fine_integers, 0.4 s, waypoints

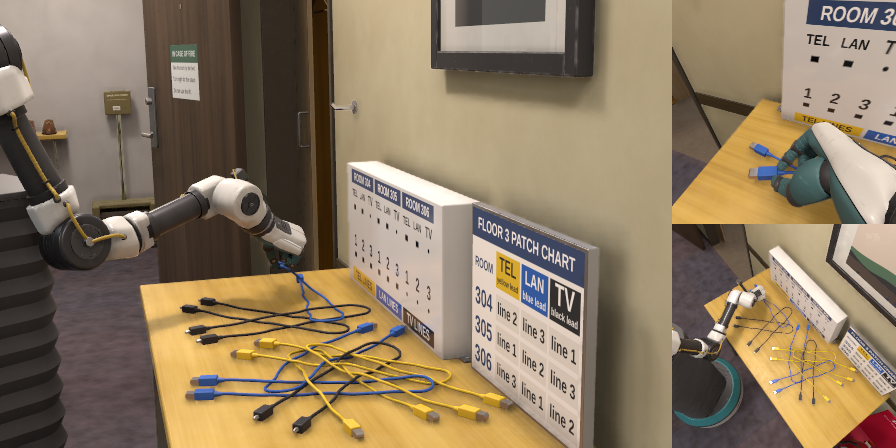R 568 -250 58, 25 48 -84, 88 -48 -1, 0, tips 16 36 124, 16 57 125, 7 45 63, -10 42 56, -22 42 51. Base. Camera -635 -1648 496, 68 70 -19, 71 -70 -2
56828,-24983,5805,-23712,-13977,-6973,2,1562,3587,12424,1592,5687,12541,676,4491,6273,-993,4219,5616,-2196,4167,5126,0,0,0

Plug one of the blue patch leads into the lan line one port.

56134,-26746,6716,-25339,-10630,-7300,0,1648,4926,11948,1792,4382,12059,673,4489,6256,-1076,4270,5564,-2163,4168,5124,4,7,0
